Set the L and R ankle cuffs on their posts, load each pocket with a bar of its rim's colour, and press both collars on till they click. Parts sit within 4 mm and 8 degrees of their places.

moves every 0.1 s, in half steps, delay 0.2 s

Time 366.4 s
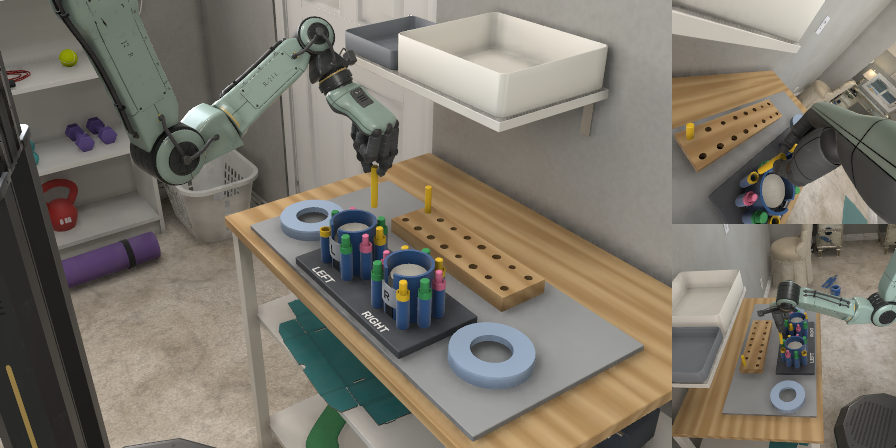C530 R512658575500600500579500438000t520543648i522571650m508554576r486552567e426628535

R494528503
R500532500
R501540499
R501552499
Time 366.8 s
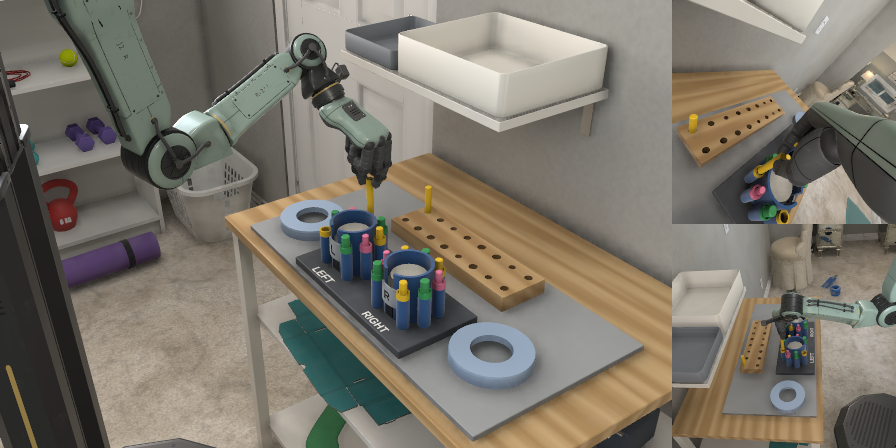C530 R510666576503600499579497438000t520543648i522571650m508554576r486552567e422629533

R500562500499502499500
R500558500t503512497
R500544500501500499500
R499524499
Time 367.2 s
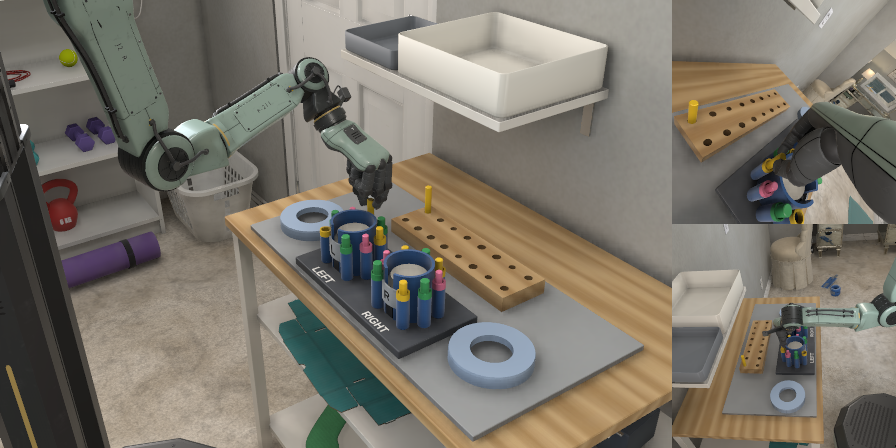C530 R510678576503600498578497438000t520543648i522571650m508554576r486552567e421629532

hold
hold
hold
R501502501t502509497i500491497
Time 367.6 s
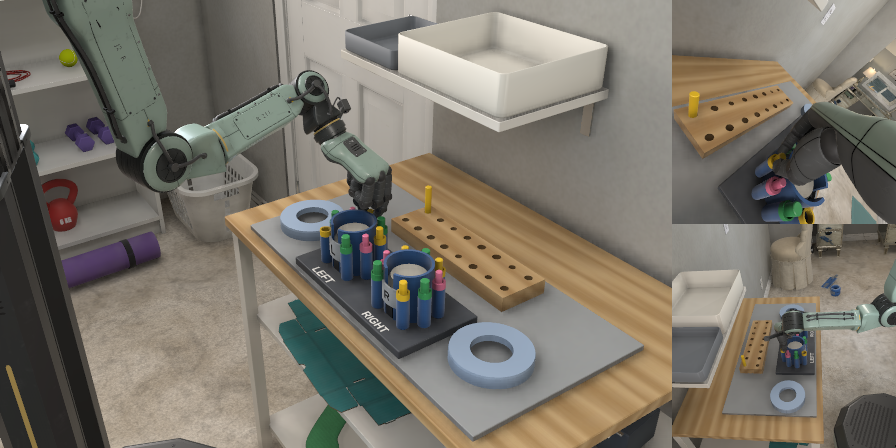C530 R510683576503600499578497438000t520543648i522571650m508554576r486552567e421629531

Rt501503499i500497499
Rt500499500i501500500
R499498499i501501500
R499482499t500499500
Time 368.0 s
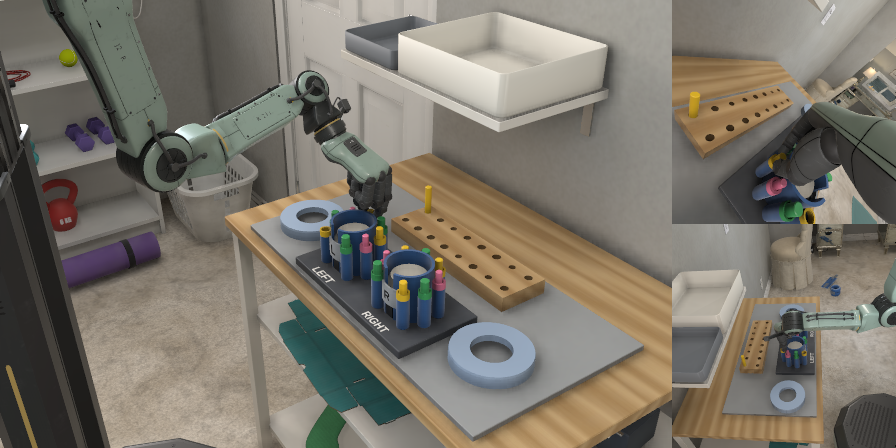C530 R510683576503600499578497438001t520543648i521572650m508554576r486552567e421629531

R503464503500496500500t500501500
R516454518499482501500t500499500i499501500
R533456532499466501500t500493500i499505500m500499504r500498504
R546474545499452501500i499505500m500499507r500497507
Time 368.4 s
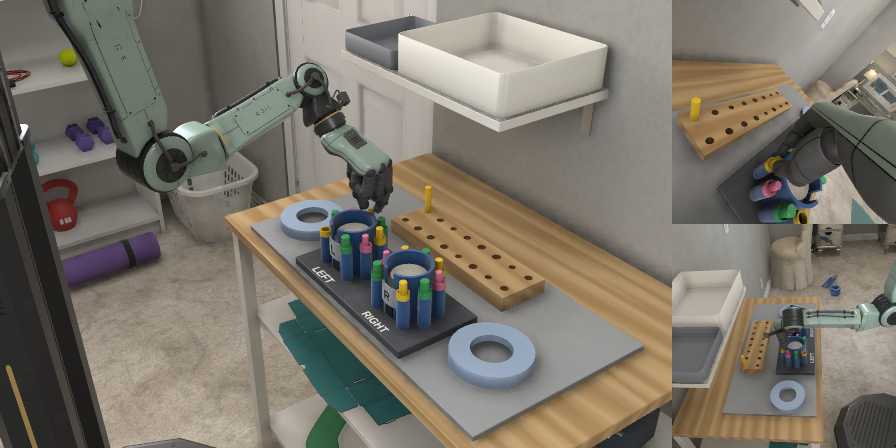C530 R510678576503600499580497440002t520542648i522573650m508554576r486552567e421629531

R555494553499444501500m500499505r500497508
R556504557500440503500i499501500m499500508r500499507
R558504558501438501500r500499505
R556502557503438500500m500500506r500500504
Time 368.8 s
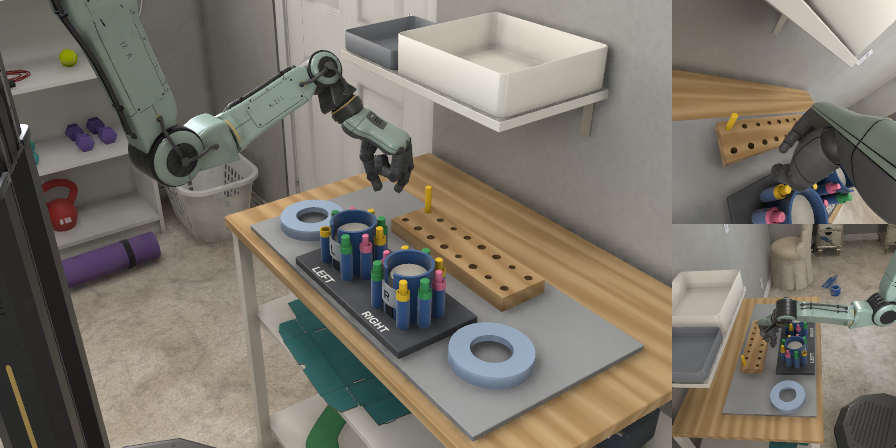C530 R521673587502600498597498474011t520535648i521578650m508553582r486549575e425628534

R556502557503438500500
R558504558501438501500m500500502
R555510555501440501500
R546528545503452500500
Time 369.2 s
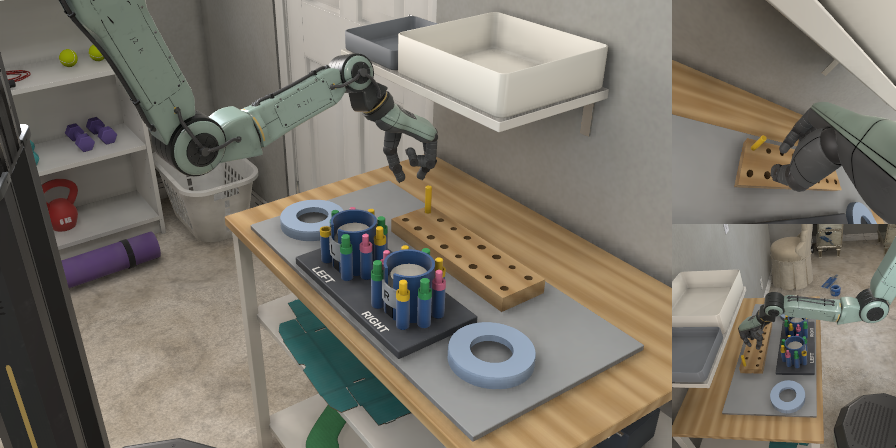C530 R533674599500600499598500521011t520535648i521578650m508552589r486549579e434625538

R533546532503466500500t500501500i500499500
R515546516503482500500t500502500
R504536504t501506499i501494499m500500498r500500498
R499532499t500499500i500501500m500500501r500499500
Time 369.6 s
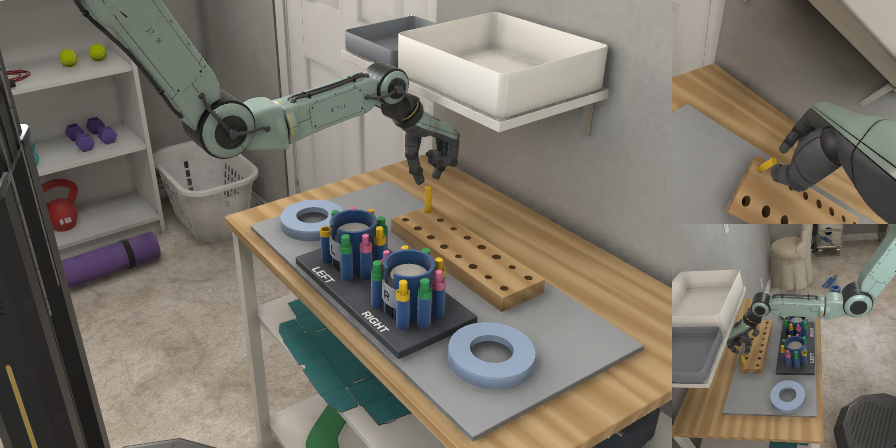C530 R543681608499600499586501552010t520535648i521577650m508552589r486549580e446620543

R499526499501500499500t500503499i500496499m500500499r500500499
Rt499498501i499501501m500500501r500500501
R500504500t500502500i500498500
Rt500507498i501494498m500500497r500500498
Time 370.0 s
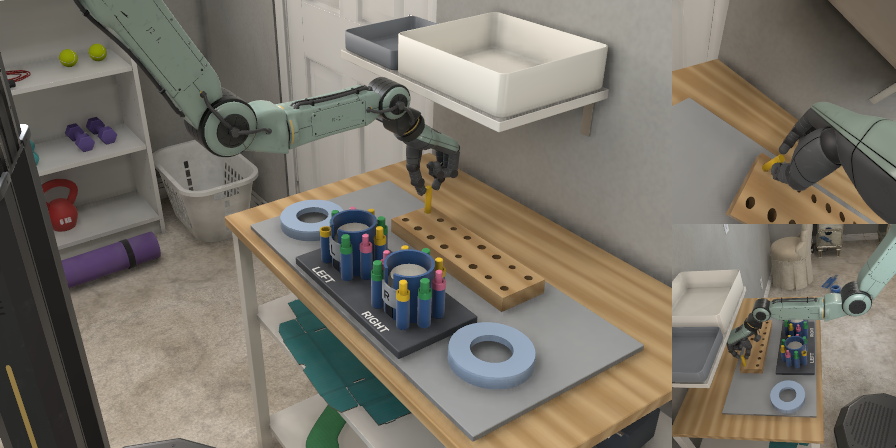C530 R543687608500600500585500553006t520538648i521575649m508552589r486548579e447619543

Rt500499500i500501500m500500501r500500501
Rr500500501
Rt499495501
Rt500498501
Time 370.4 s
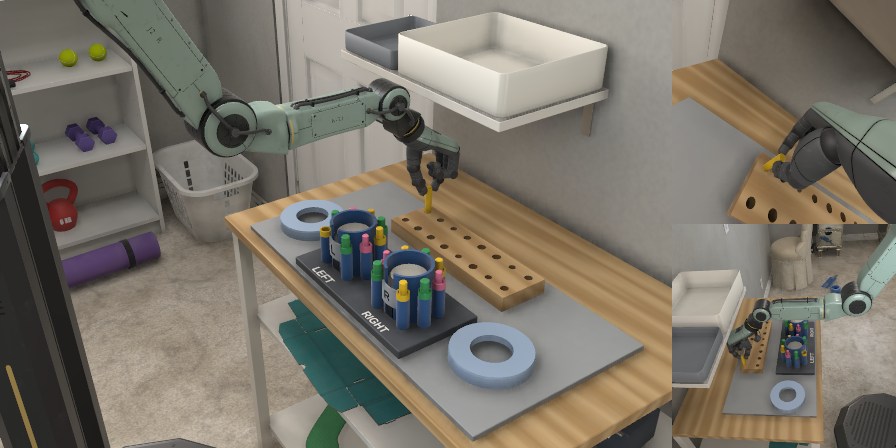C530 R543687608500600500585500552004t520540648i521573649m508552588r486548579e447620543

Rt500501500i500499500
R500502500t500505500i500496500
R500504500t500506500
Ri500495500
Rt500504500i501495500
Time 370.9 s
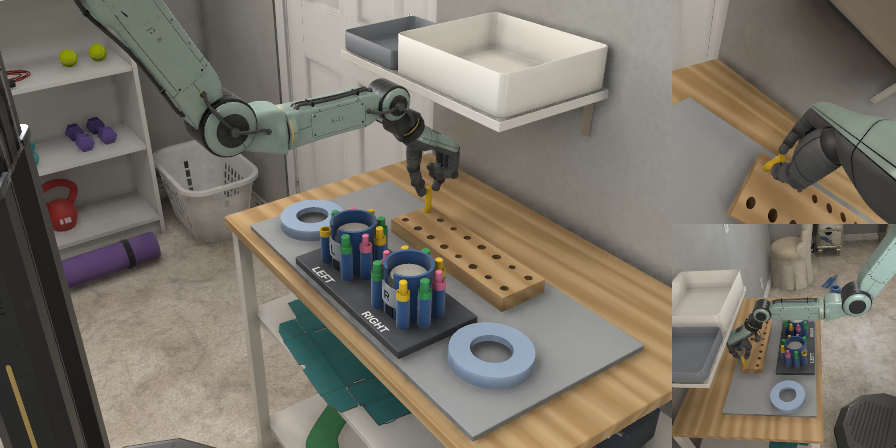C530 R543687608500600500585500552006t519538649i521574650m508552590r486548580e447620543

Rt500502499i500498499
Rt501507498i501494498m500500497r500500498
Rt501512496i501490496m500499496r500500496
R500498500t501512496i502489496
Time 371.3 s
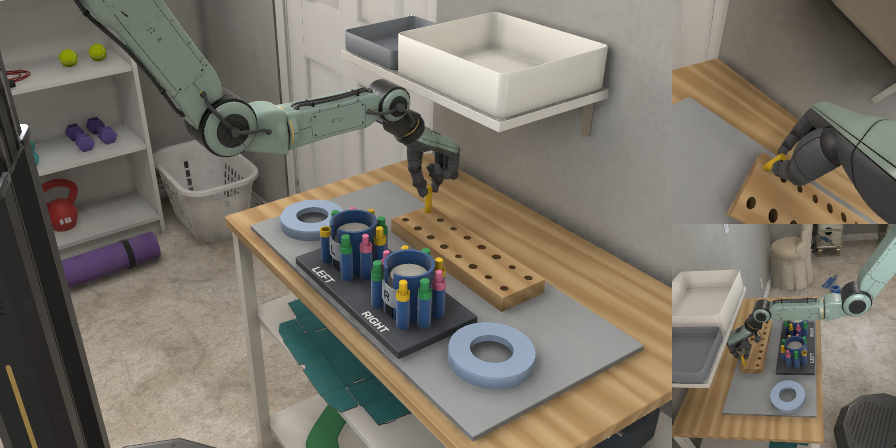C530 R543688608500600500585500552001t519541649i521571651m508552590r486548580e447619543

R500492500t501512496i502488496m500500496r500500496
R500484500m500500496r500500497
R500462500m500500496r500500497
R496444496500498500500m500500496r500501497
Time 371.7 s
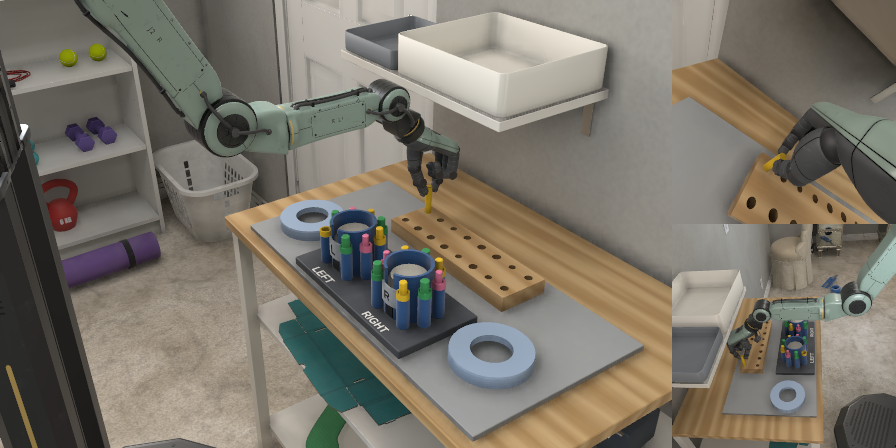C530 R543687608500600500585500552000t520543648i521570650m508552586r486548575e447620543

R471442479500486500500
R440452459499474501500m500500496r500501497
R422454446499468501500
R416452440500464503500m500501497r500501497
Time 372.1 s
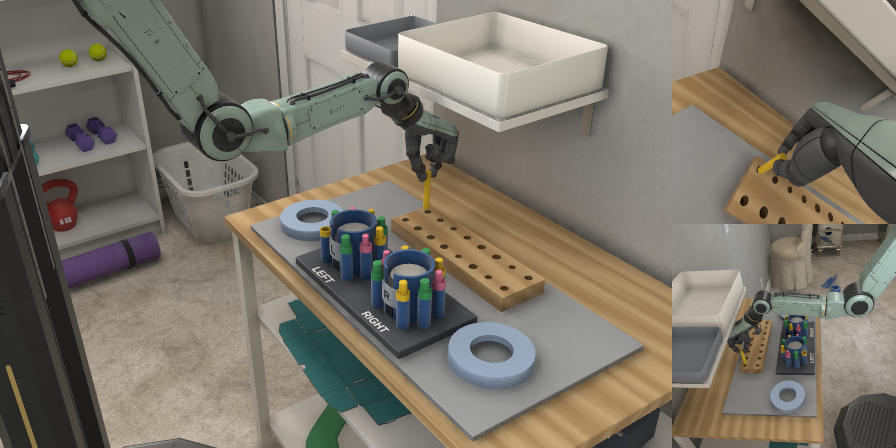C530 R540677607501600500583499556000t520543648i521571650m508552581r486549572e444621540

R414450438500462503500
R411450435499462501500
R409452434499460501500m500501499r500501499
R405456432500458503500
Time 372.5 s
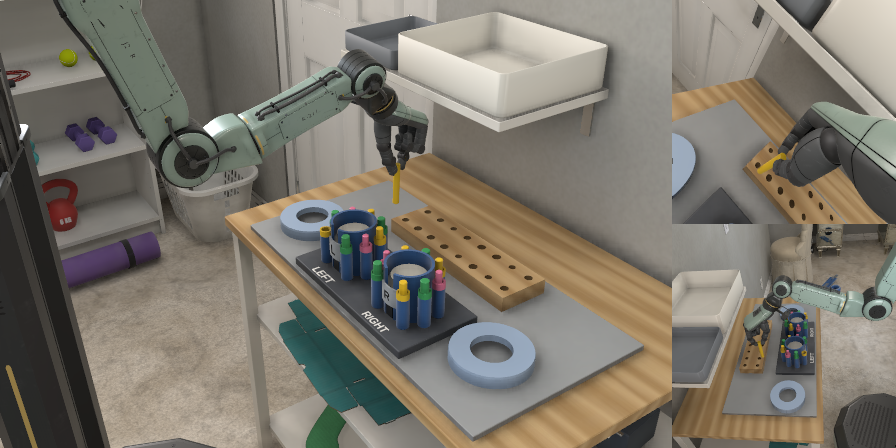C530 R522666594501600500565499576000t520543648i521571650m508553577r486550568e431628530

R402472430499456504500
R402490430497454503500
R421502444499460504500
R446508462499472504500
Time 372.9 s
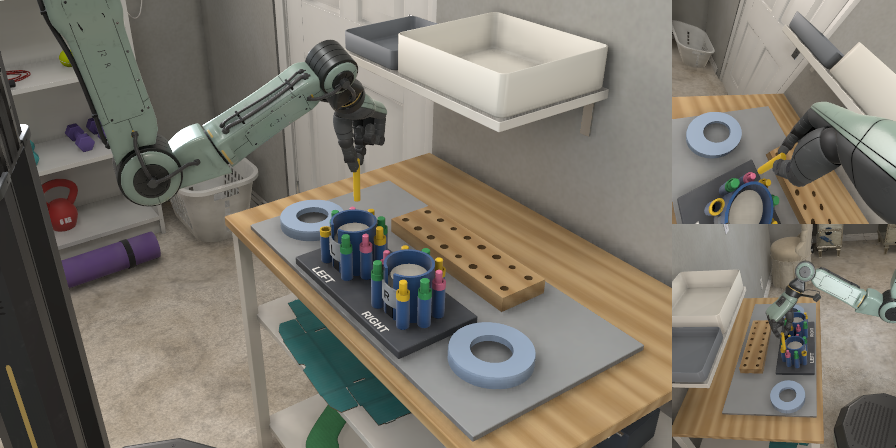C530 R501657579502600501539499592000t520543648i521571650m508554576r486551567e418630522

R472506480497486503500
hold
hold
hold
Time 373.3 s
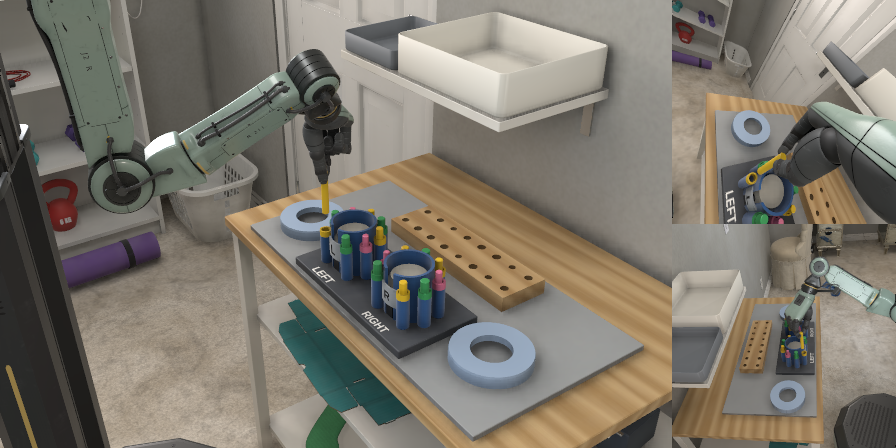C530 R488658570501600500518500598000t520543648i521571650m508554576r486551567e410631518

hold
R498518487506500500500
R496536478510500498500
R498536485508500497500
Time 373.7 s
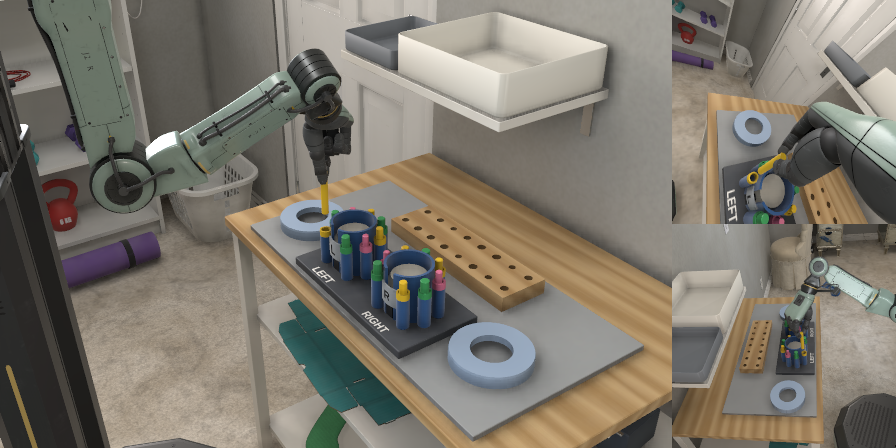C530 R488658570500600500518500598000t520543648i521571650m508554576r486551567e410631519

R500528494
R500530500
R500540500
R500554500
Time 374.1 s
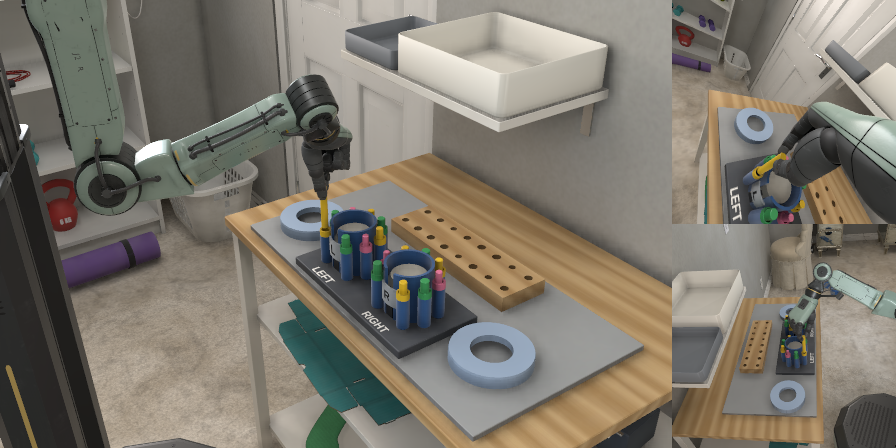C530 R488665567502600505518495598000t520543648i521571650m508554576r486551567e405631517

R500562500
R499558499
R500544500
R500524500
